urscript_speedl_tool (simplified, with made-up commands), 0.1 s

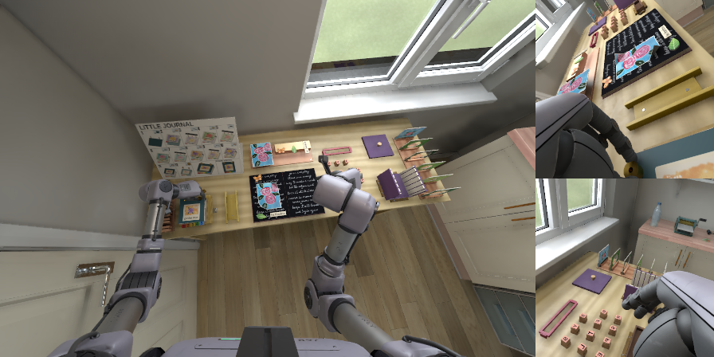R 234 571 237, -7 90 42, 98 0 17, 96, tips 15 -12 123, 26 105 124, 5 106 125, -16 106 122, -40 102 103. L -332 835 231, -1 100 1, -91 -1 -41, 3, tips 14 -34 124, 22 -60 125, 5 -44 63, -12 -43 56, -28 -40 51. Base. Camera 1722, 0 93 37, 100 0 0

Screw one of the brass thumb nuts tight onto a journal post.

right: speedl(in_tool([0.000, 0.000, 0.000, 0.00, 0.00, 0.00]), a=5)
right: rq_move(0)
right: set_thumb([0.000, 0.000, 0.000])
right: set_index([0.000, 0.000, 0.000])
right: set_middle([0.000, 0.000, 0.000])
right: set_ring([0.000, 0.000, 0.000])
right: set_little([0.000, 0.000, 0.000])
left: speedl(in_tool([0.000, -0.005, 0.000, 0.01, 0.02, 1.59]), a=5)
left: rq_move(255)
left: set_thumb([0.000, 0.000, 0.000])
left: set_index([0.000, 0.000, 0.000])
left: set_middle([0.000, 0.000, 0.000])
left: set_ring([0.000, 0.000, 0.000])
left: set_little([0.000, 0.000, 0.000])
set_base([0.000, 0.000, 0.00])
